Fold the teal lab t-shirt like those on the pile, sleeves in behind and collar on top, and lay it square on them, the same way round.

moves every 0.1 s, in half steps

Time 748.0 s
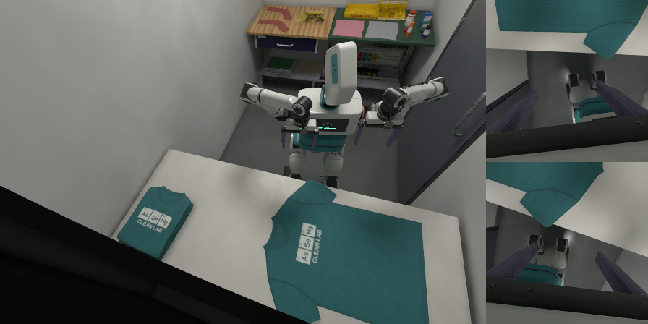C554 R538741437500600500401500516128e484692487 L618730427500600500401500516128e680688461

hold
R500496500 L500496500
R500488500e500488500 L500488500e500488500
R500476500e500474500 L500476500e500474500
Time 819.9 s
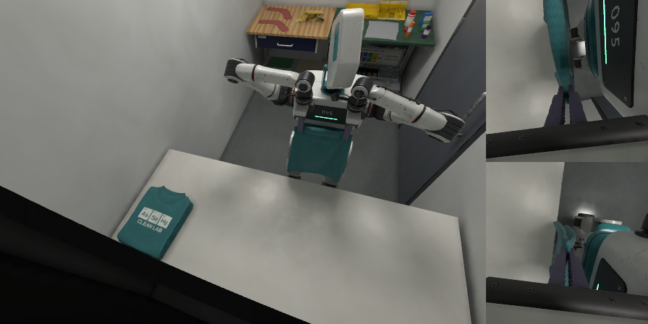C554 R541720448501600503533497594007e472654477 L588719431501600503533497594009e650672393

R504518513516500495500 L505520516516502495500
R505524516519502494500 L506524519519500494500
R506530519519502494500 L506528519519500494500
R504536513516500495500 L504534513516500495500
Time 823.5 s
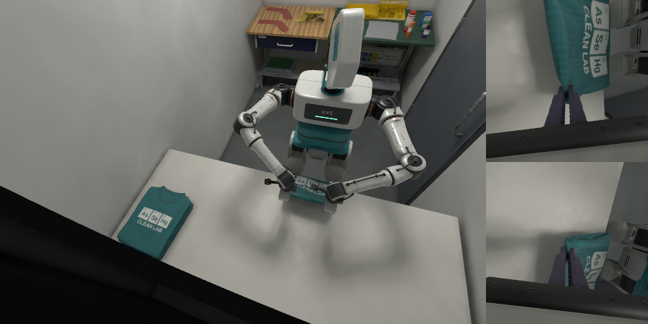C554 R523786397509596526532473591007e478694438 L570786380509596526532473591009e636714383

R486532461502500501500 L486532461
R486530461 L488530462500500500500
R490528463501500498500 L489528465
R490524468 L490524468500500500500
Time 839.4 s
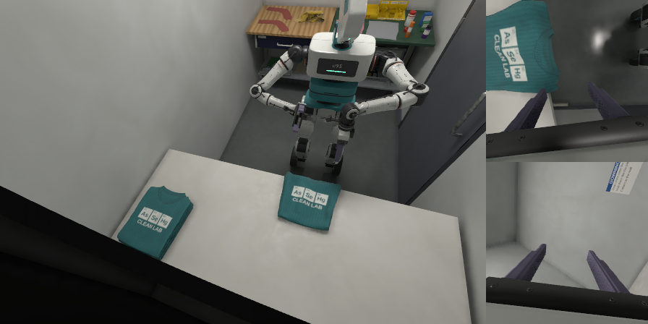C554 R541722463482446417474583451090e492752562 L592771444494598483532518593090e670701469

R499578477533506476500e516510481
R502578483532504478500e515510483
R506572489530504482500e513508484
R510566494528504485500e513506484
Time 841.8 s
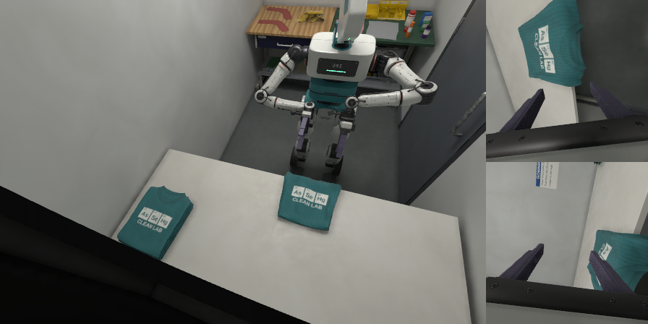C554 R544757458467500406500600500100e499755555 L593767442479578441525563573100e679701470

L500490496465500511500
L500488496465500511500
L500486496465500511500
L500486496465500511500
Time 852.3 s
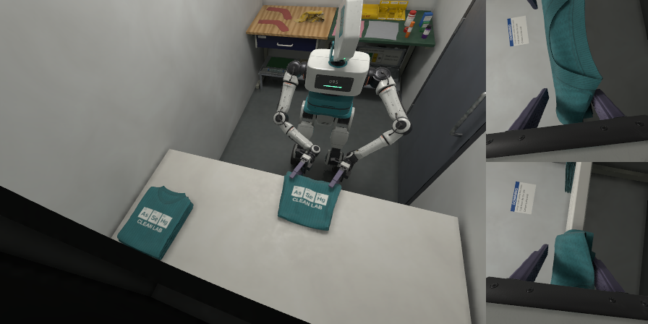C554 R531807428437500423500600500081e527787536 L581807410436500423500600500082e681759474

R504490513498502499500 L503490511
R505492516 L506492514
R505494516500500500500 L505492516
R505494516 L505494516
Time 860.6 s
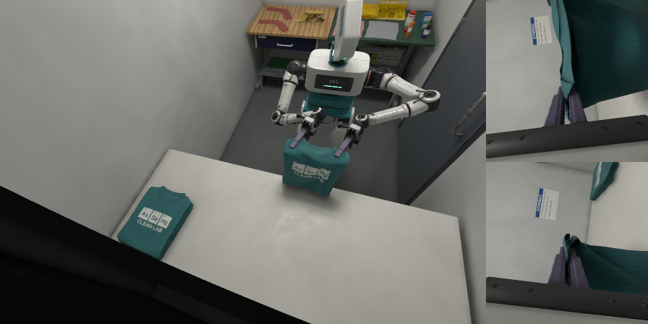C554 R530742437437504422502600503007e524780531 L580742419436504423501600504009e695719476

R503482529e515514506 L503482529498500499495
R502488526500502500500e515516506 L502488526
R502490522e513512505 L502490522
R502492517e507508504 L502494517
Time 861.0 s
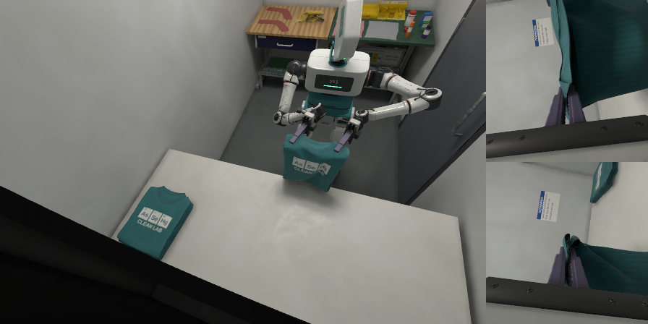C554 R530739443437504423502600504007e527783532 L580739425436503423502600503007e696716477

R502494514 L502494513
L501496507
hold
R500500500
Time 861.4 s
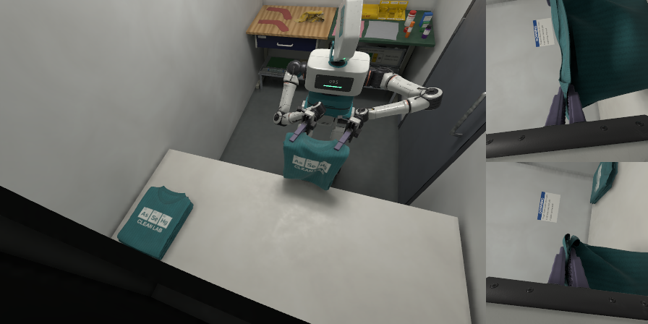C554 R530738445436504423502600504007e528784532 L581738427436503423502600503007e696716477

hold
hold
R500496500 L500496500
R500486500e499488502 L500486500e498482499
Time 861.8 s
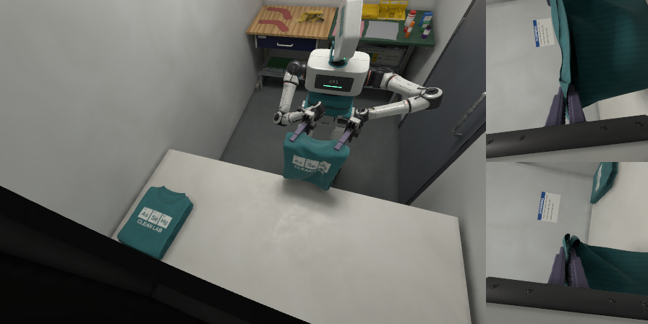C554 R530738445436504423502600504007e528784532 L581738427436503423502600503007e696716477

R500472500e499472502 L500472500e496468498
R502460501e500460500 L499460502e498460499
R500452500e502456496 L500452500e500454500
R500448500e502454496 L500448500e501452503
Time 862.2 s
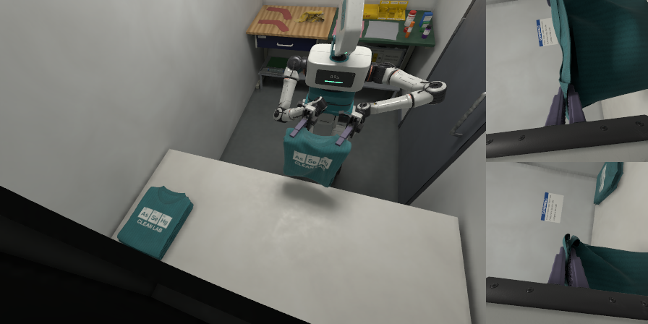C554 R531728444436504423502600503007e528776532 L580728427436503423501600503007e696707477

R499454502e498456499 L502454501e500456500
R500456500e498458499 L502458501e500458500
R500458500e500460500 L500460500e498460499
R500458500e500460500 L500458500e498460499
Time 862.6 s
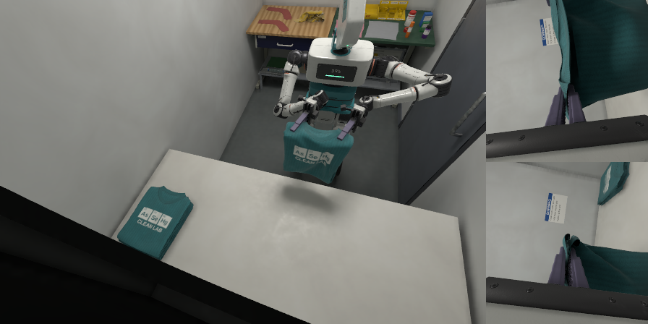C554 R531718445436504423502600504007e528766531 L581718427436503423502600503007e696697477

R500458500e500460500 L500458500e498460499
R500460500e499460502 L500460500e498460499
R500460500e499460502 L500460500e498458499
R500464500e498462504 L500464500e498462499
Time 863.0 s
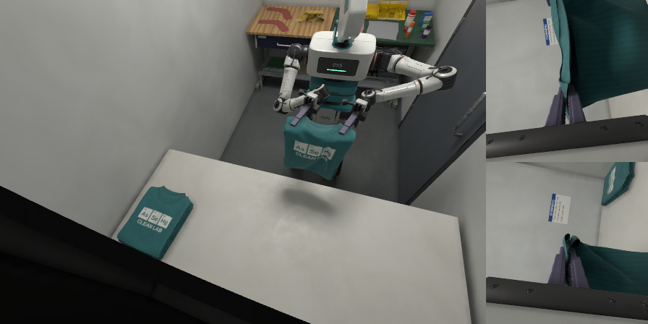C554 R531709445436504423502600503007e528757531 L580709427436503423502600503007e696688477

R500474500e496468507 L500474500e497468496
L500488500
hold
R500500500
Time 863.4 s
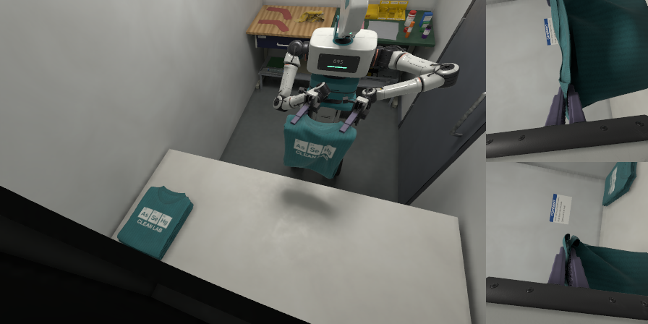C554 R530707444436504423502600504007e528753532 L580707427436504423502600503007e696684477

hold
hold
hold
Re513510505
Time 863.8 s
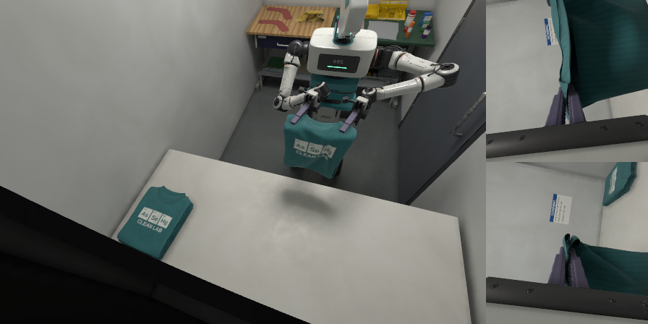C554 R530707445436504423502600503007e528753532 L580707427436503423502600503007e696684477

Re542530511
Re563540517
Re573538520
Re578532520
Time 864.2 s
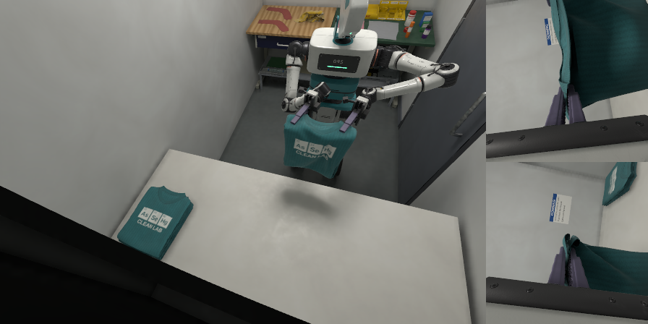C554 R531707445437504423502600504007e540760535 L580707427436503423502600503007e696684477

Re581528522
Re579520521
Re552510513
hold
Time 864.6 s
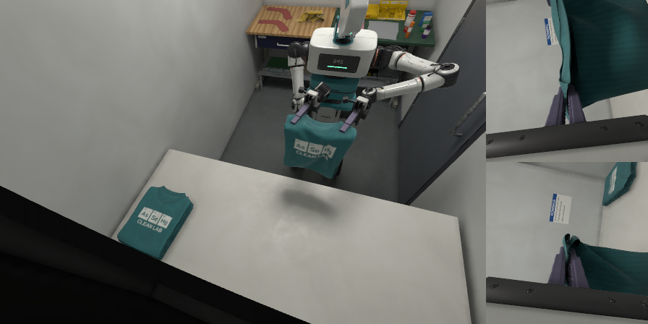C554 R531707445437504423502600504007e556764539 L581707427436503423502600503007e696684477

hold
hold
hold
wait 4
B500500498
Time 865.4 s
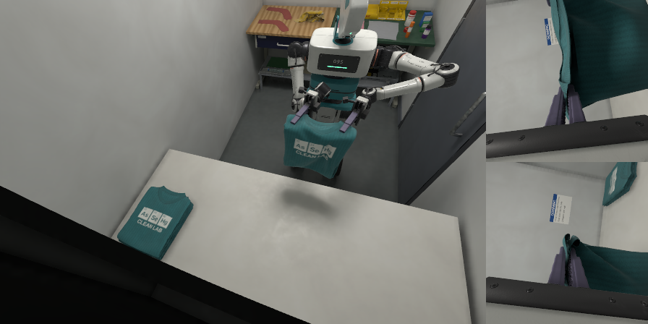C554 R530707445436504423502600503007e556764539 L580707427436503423502600503007e696684477

B500500492
B500500484
B500500476
R497500501 L497500501 B500500468
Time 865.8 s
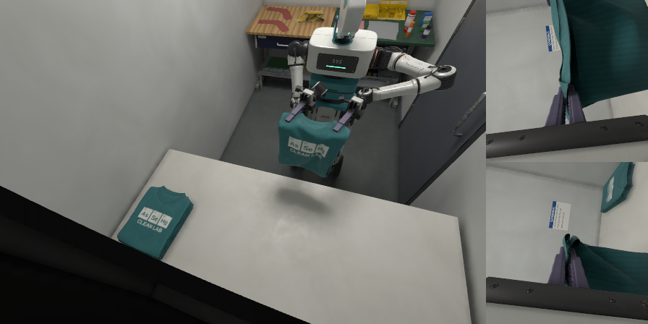C554 R523707450432504427502600503007e554764542 L572707429432503427502600503007e691684473

B500500460
B500500453
R499500502 B500500447
B500500441
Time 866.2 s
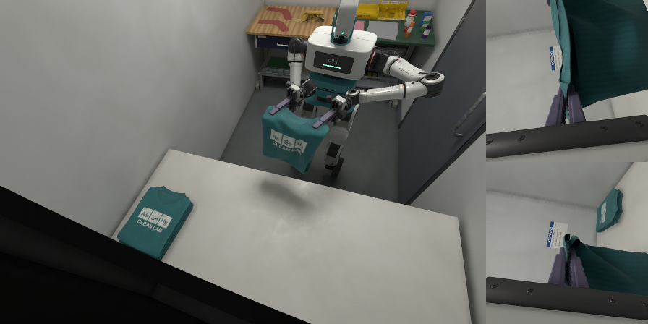C554 R504707465422504438502600503007e549764551 L550707437422503438502600503007e675684463

R499500502 L499500502 B500500436
B500500432
B500500427
B500500424
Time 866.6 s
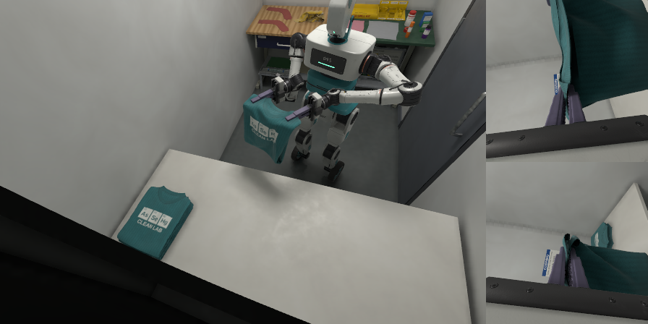C554 R483707491410504456503600503007e545764565 L521707454410503456503600502007e650684453

R499498502 B500500421
L499498502 B500500420
B500500419
B500500419
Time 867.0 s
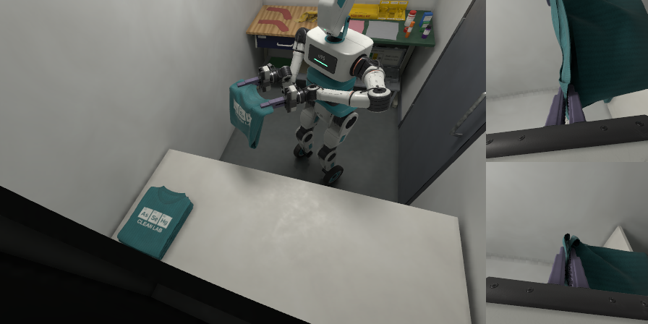C554 R465707526402504479503600502007e544764582 L493707481402503480503600502007e618684448

B500500419
B500500421
B500500423
B500500426
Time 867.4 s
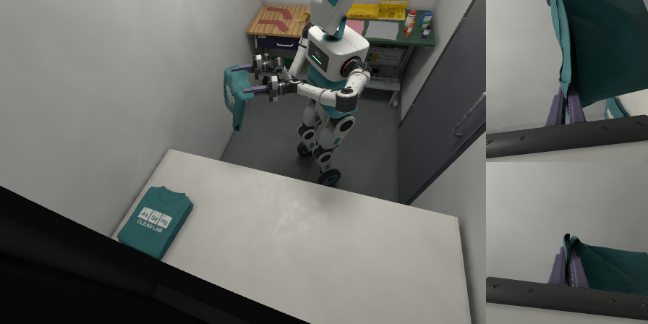C554 R457707564400504503504600501007e547764599 L473707513400503504503600501007e586684451

B500500430
L501500498 B500500435
R501500498 B500500440
B500500446
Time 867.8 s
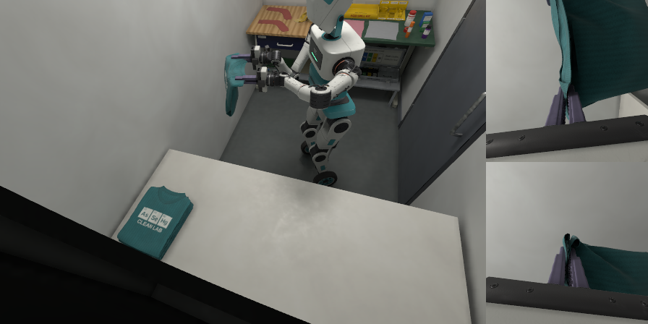C554 R457707594403504523504600500007e552764612 L463707542403503524504600500007e561684459

B500500452
B500500459
L501500498 B500500466
B500500474
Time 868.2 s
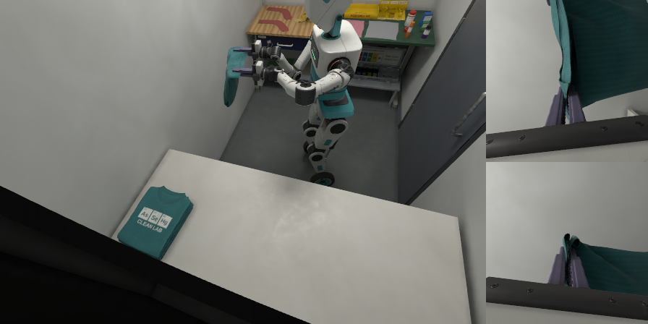C554 R460707613406504535504600500007e557764620 L460707560406503535504600500007e546684467

R499500497 B500500482
L501498498 B500500490
L502498496 B502500498
R501498498 B508500506
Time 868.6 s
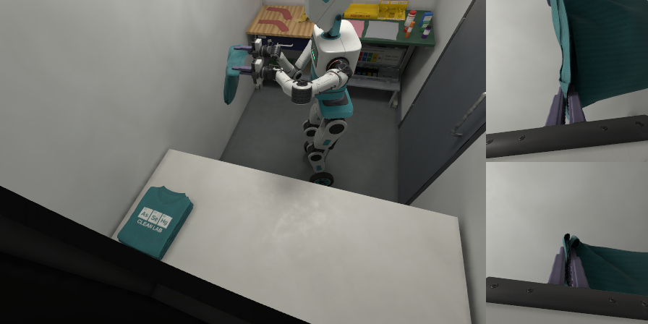C554 R461707616407504537504600500007e558764622 L459707563407503537503600499007e542684469

B518501514
B529501521
L495504497 B539501528
R496502498 B547501535
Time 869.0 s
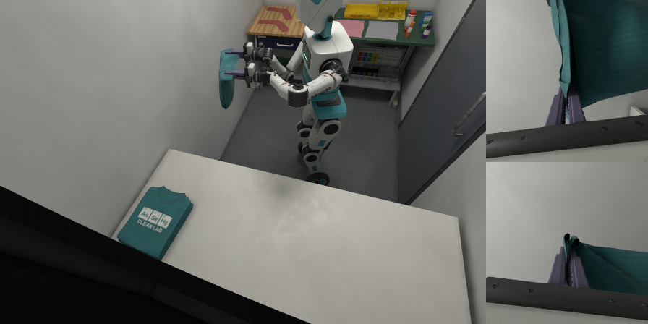C554 R444707605405504530504600500007e544764618 L447707552405503530503600500007e537684464

B553502540
L499500497 B559502544
B563503548
B565503549
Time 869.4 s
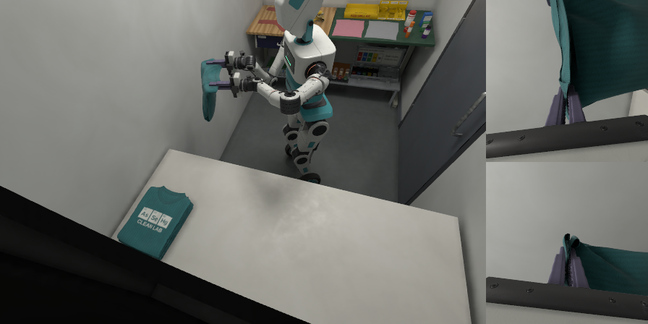C554 R415707579401504516504600500007e514764607 L425707527401504517504600500007e528684454

R499500497 B566503549
R501498498500498500500 L501500498500498500500 B564503548
L500500500 B561503547
B556503543
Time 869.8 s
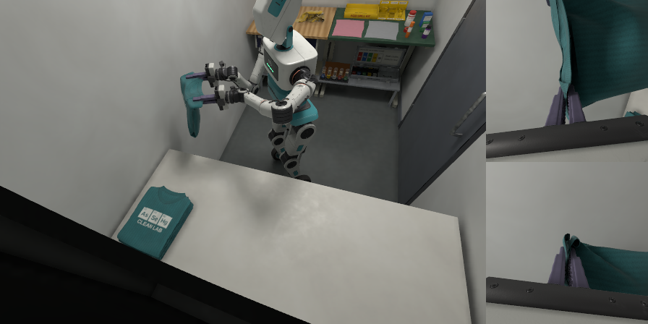C554 R392707552400504503504600501007e482764590 L408707502400504503504600501007e518684441

B550502538
B542501532
R503498504 B534501525
R503498504 B524500518
